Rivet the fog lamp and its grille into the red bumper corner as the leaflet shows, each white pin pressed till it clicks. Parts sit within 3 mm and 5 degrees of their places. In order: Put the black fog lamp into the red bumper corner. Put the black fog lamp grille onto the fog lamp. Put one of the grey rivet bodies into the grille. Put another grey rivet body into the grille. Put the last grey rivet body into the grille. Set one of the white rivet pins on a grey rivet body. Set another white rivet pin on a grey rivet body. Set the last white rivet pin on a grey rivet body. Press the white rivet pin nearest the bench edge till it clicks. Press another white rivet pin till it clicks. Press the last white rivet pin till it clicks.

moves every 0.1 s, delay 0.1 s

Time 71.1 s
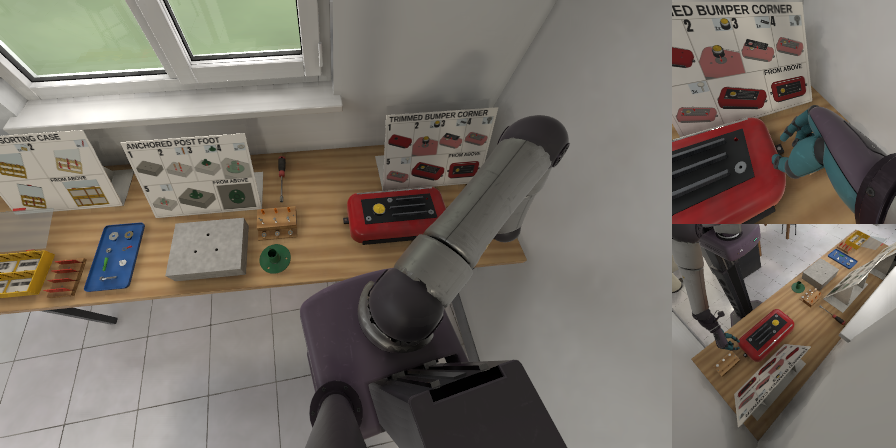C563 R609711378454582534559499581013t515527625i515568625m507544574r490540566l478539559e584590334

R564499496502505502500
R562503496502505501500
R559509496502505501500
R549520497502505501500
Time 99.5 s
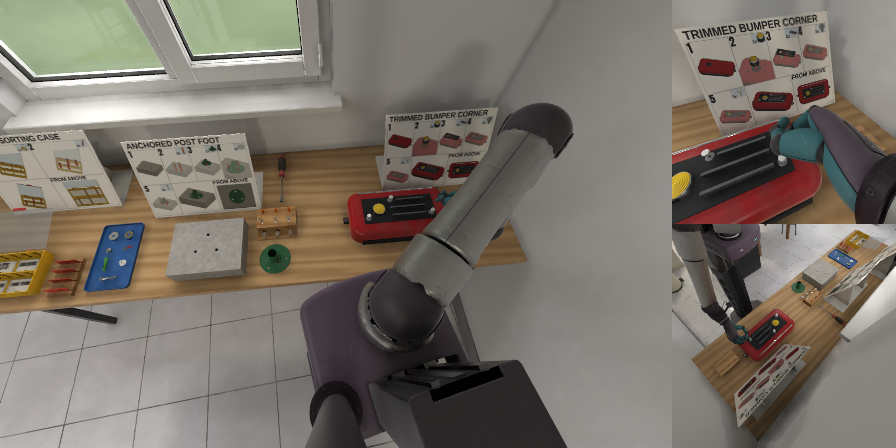C563 R588706378447578534554500584000t531556585i516555627m506545584r490541578l473541578e580583335

Rt494496497i501496499m500499494r500500494l503499492
R499499499500499499500t498498499i500496499l501500495
R498500499501498493500t498498499i500496499
R498501499502496486500
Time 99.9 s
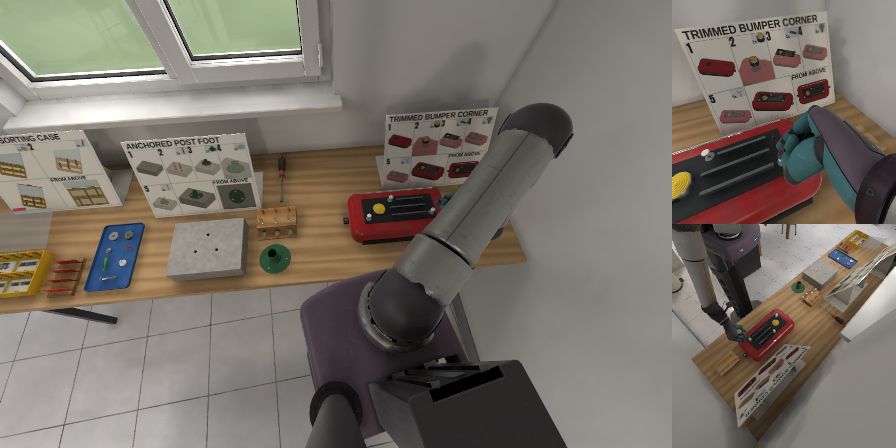C563 R588706378447578534553499585000t522545581i517550625m506544575r490540567l477538561e579583335

R497502498502495480500
R497503499502495478500
R496503499502495478500
R496503499502494478500
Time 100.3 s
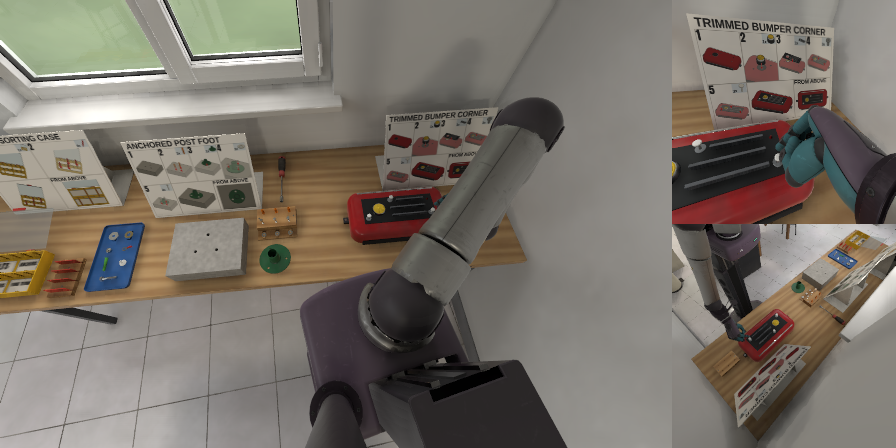C563 R588707378462586533548488587000t521544580i517548625m506543575r490540567l477538560e576582338

R496504498502494478500
R496504498502494478500
R496504498502495478500
R497504498502495479500
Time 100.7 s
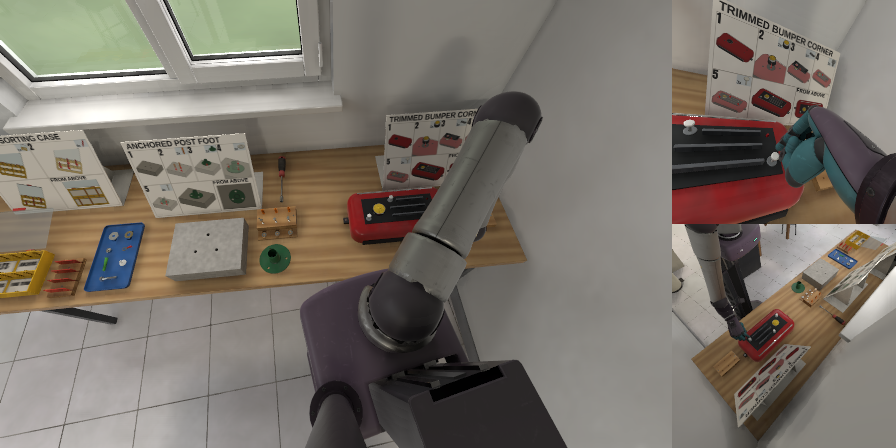C563 R588709378483593533536475590000t521544580i517548625m506543575r490540567l477538560e570584342

R497508499502496485500
R498513499
R499514499
R500514498
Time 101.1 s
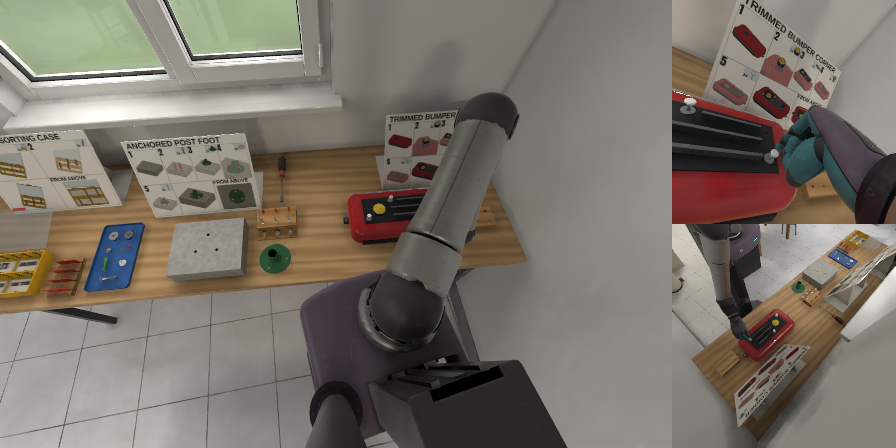C563 R588711378500594535526467591000t521544580i517548625m506543575r490540567l477538560e565588347

R500512499
R500513498
R499513499
R499514498
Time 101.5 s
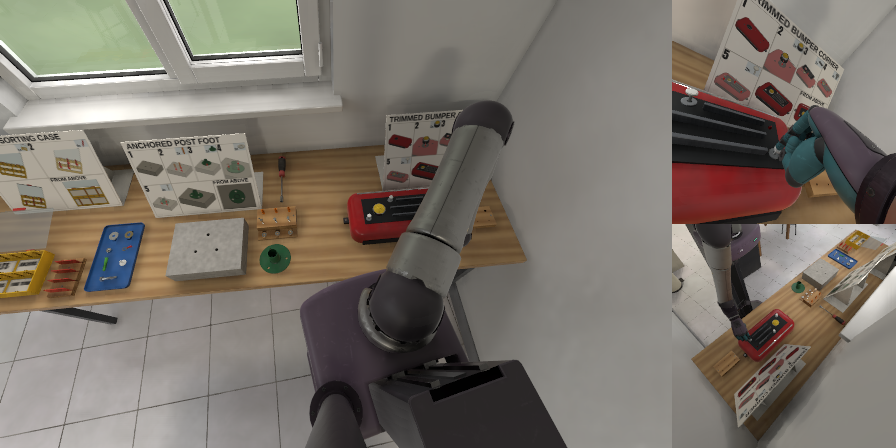C563 R588716379500593536526466590000t521544580i517550625m506543575r490540567l477538560e566593348

R499517498
R499518498i501497499
R500515499
R499514497i500498499
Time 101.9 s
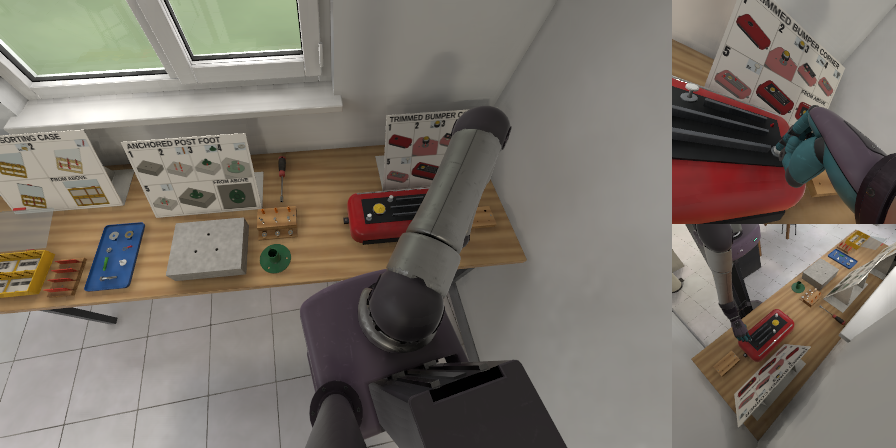C563 R588718379500593537526464590000t521544580i517548625m506543575r490540567l477538560e567596349

hold
Ri500496499
Ri500497499
R499513498i501496499
R499505498
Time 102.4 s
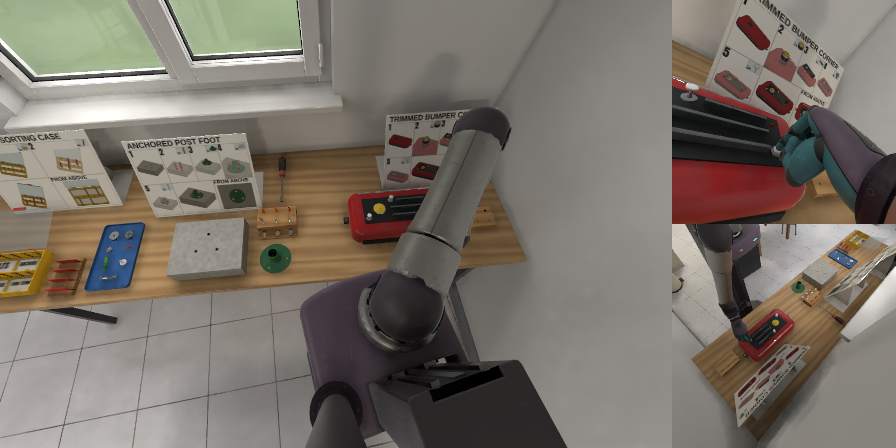C563 R588718379501593537526464590000t521544580i517549625m506543575r490540567l477538560e567596349

R499495499
R496485501
R490476503i500497499
R476476508i499501500e477475504
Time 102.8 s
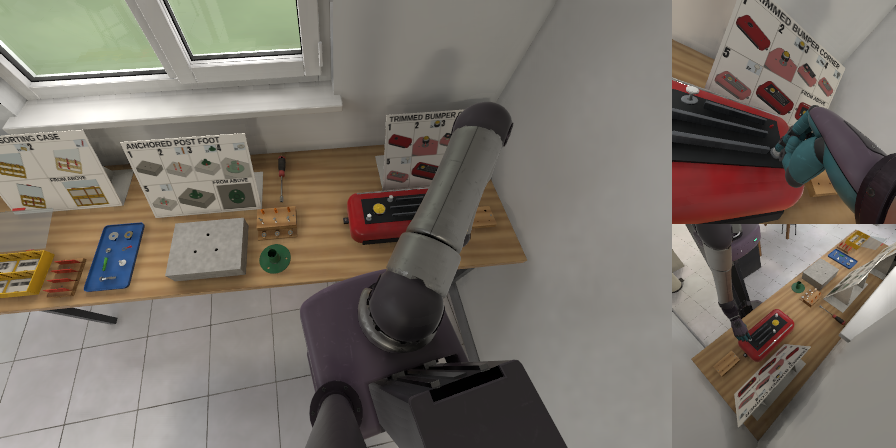C563 R587714379500594535526466590000t521544580i518546624m506543575r490540567l477538560e565591347

R461484512i499502501e470482508
R449492516
R445495517
R444495518
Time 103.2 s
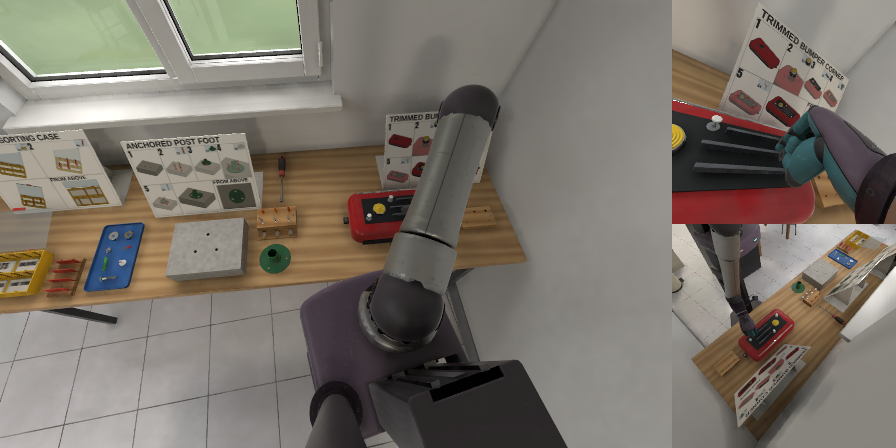C563 R574710383500594535526466591000t521544580i517547624m506543575r490540567l477538560e557586350

R445495517
R451497516
R458500513
R472507508
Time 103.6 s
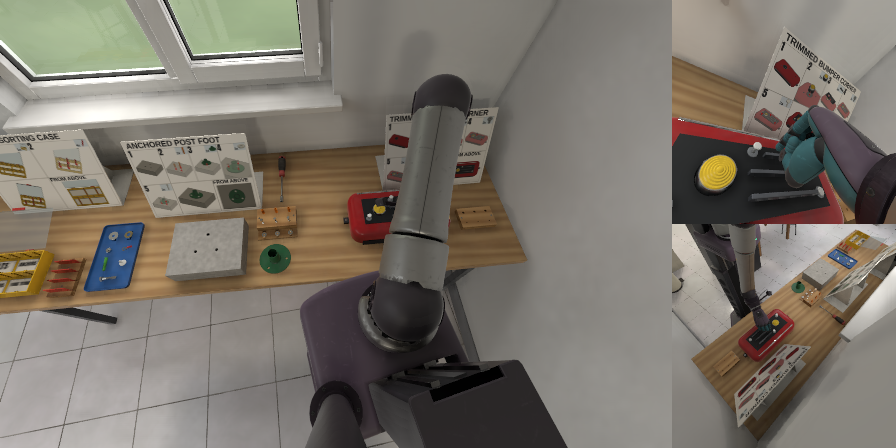C563 R554708390500594535526466591000t521544580i517548624m506543575r490540567l477538560e543583353

R485514504
R495517501
R499515500
R500512500
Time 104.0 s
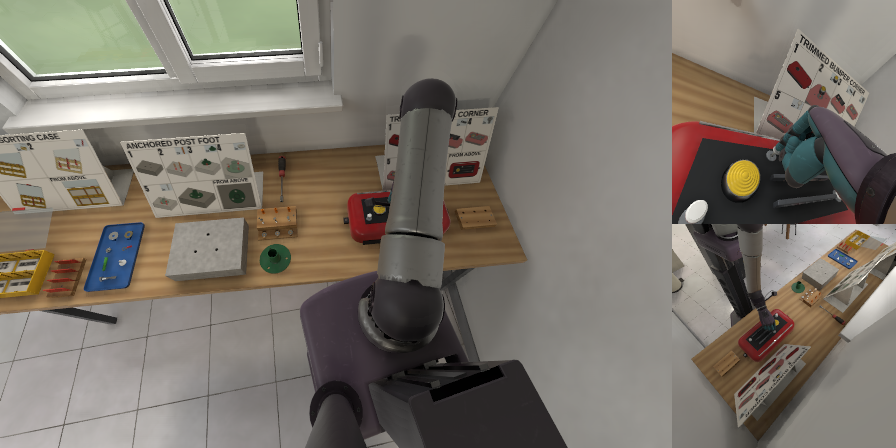C563 R550713391500594535526466591000t521544580i517548624m506543575r490540567l477538560e540587355

R500512498i500499500
R501514498
R501514499
R501517498
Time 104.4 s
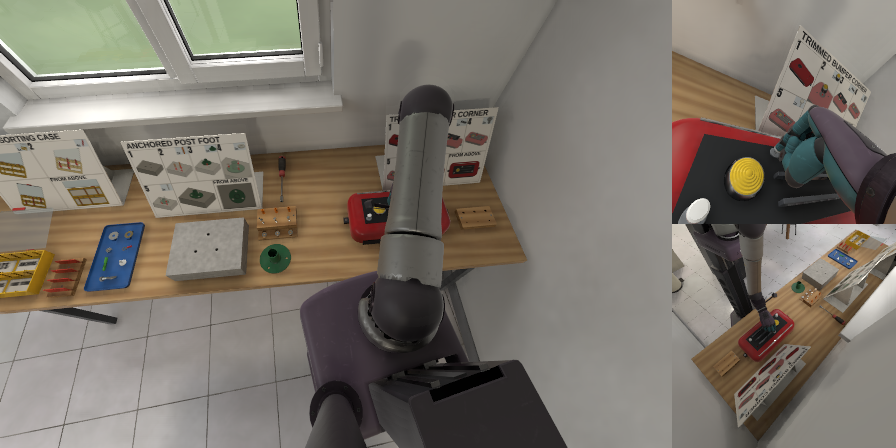C563 R551716392500593536526465590000t521544580i517547624m506543575r490540567l477538560e541591357

R500519497
R501516499
hold
hold
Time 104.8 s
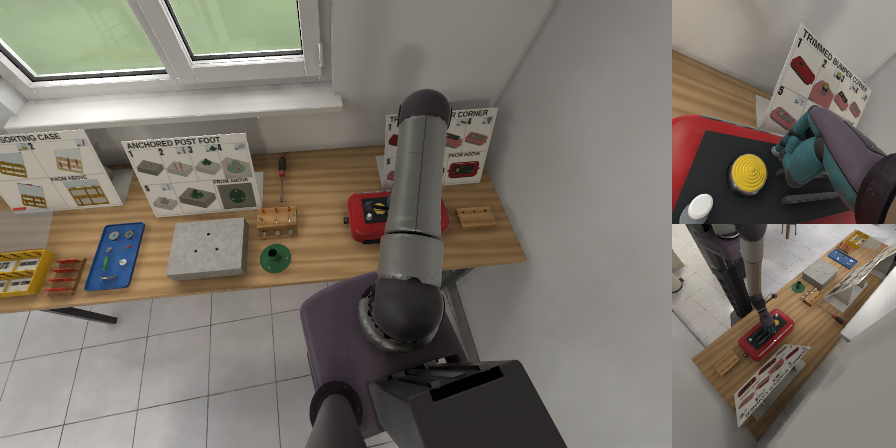C562 R551717393500593537526464590000t521544580i518546624m506543575r490540567l477538560e541593358

R500505499i500502501
R500495498
R497485497i500503501
R492476493
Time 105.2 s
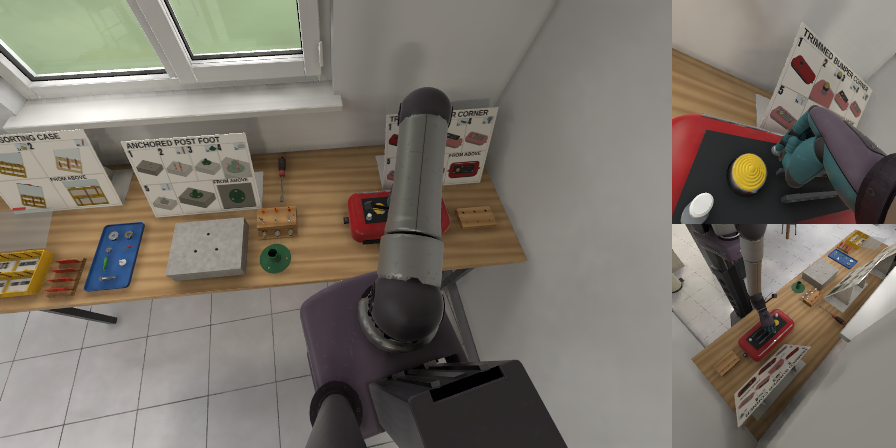C563 R550716391500594535526466591000t521544580i518548625m506543575r490540567l477538560e540590356

R481476481i500501500
R470484469i500499500
R462491462
R460495461
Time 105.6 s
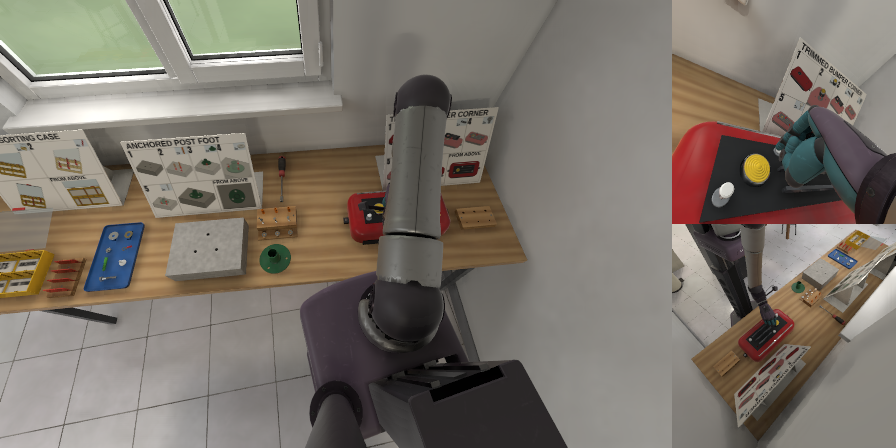C563 R543710385500594535526466591000t521544580i518549625m506543575r490540567l477538560e537585355

R463497463
R469500468
R479507479
R490514489
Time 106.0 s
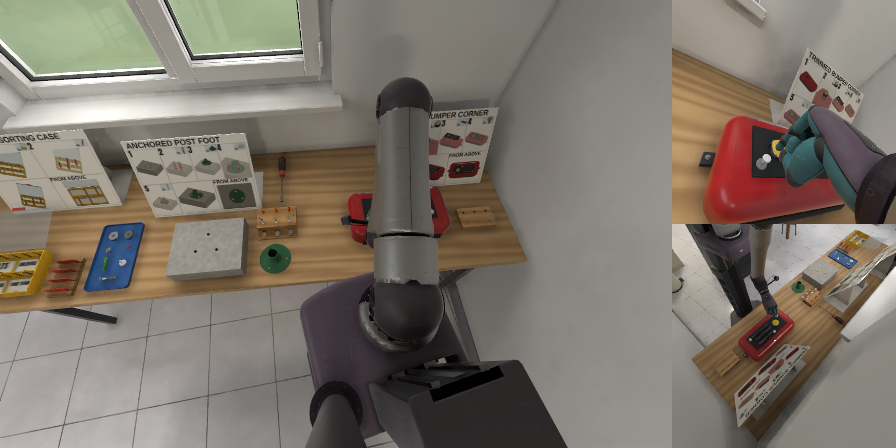C563 R531709373500594535526466590000t521544580i518548625m506543575r490540567l477538560e530587356

R496517496
R500515499
R500513499
R501513498
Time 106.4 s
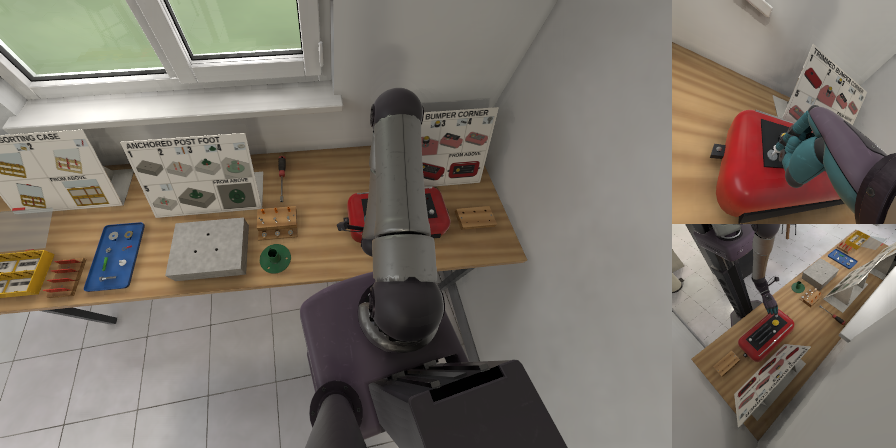C563 R529714371500594535526466590000t521544580i517549625m506543575r490540567l477538560e528594358

R501513499
R501514500i500498499
R500517499i500497499
R500520498
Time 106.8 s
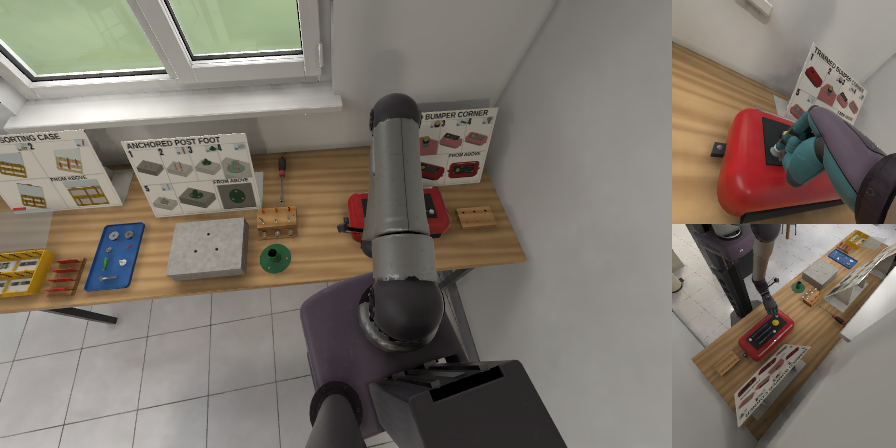C563 R529716372500593537526465590000t521544580i517550625m506543575r490540567l477538560e528596359

hold
R501514500i500497499
Ri500496499
Ri501495498
hold
